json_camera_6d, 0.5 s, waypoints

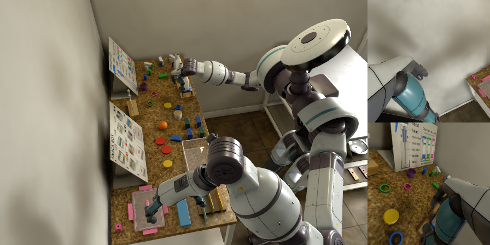R -39 -240 1943, 3 67 74, -53 -62 58, 30, tips 24 23 134, 24 93 136, 9 54 93. L -17 241 823, 3 68 73, 98 -17 12, 119, tips 21 14 152, 30 -130 154, 6 -130 154. Base. Camera 1398, -3 -68 -73
{"right": {"position": [-0.039, -0.240, 1.943], "rotation": [-0.844, 0.412, -0.342, -0.535, -0.616, 0.578], "gripper": 0.030, "thumb": [0.024, 0.023, 0.134], "index": [0.024, 0.093, 0.136], "middle": [0.009, 0.054, 0.093]}, "left": {"position": [-0.017, 0.241, 0.823], "rotation": [-0.210, -0.710, 0.672, 0.977, -0.174, 0.122], "gripper": 0.119, "thumb": [0.021, 0.014, 0.152], "index": [0.030, -0.130, 0.154], "middle": [0.006, -0.130, 0.154]}, "base": [0.000, 0.000, 0.000]}

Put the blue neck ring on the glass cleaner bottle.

{"right": {"position": [-0.036, -0.143, 1.970], "rotation": [-0.845, 0.407, -0.348, -0.535, -0.607, 0.588], "gripper": 0.030, "thumb": [0.024, 0.023, 0.134], "index": [0.024, 0.093, 0.136], "middle": [0.009, 0.054, 0.093]}, "left": {"position": [-0.017, 0.241, 0.823], "rotation": [-0.211, -0.711, 0.671, 0.977, -0.173, 0.124], "gripper": 0.119, "thumb": [0.021, 0.014, 0.152], "index": [0.030, -0.130, 0.154], "middle": [0.006, -0.130, 0.154]}, "base": [0.000, 0.000, 0.000]}
